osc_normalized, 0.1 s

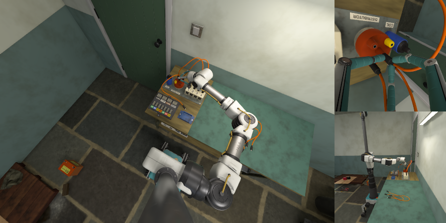R 671 240 156, 20 64 -74, 28 69 67, 14, tips 0 -20 199, 10 6 196, -7 7 195. Base. Camera 39 21 1070, 32 17 -93, 47 -88 0

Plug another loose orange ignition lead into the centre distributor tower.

[-0.003, -0.001, -0.008, 0.000, 0.000, 0.000, 0.86, 0.000, 0.000, 0.000, 0.002, 0.012, 0.007, 0.004, 0.012, 0.000, 0.000, 0.000, 0.000]
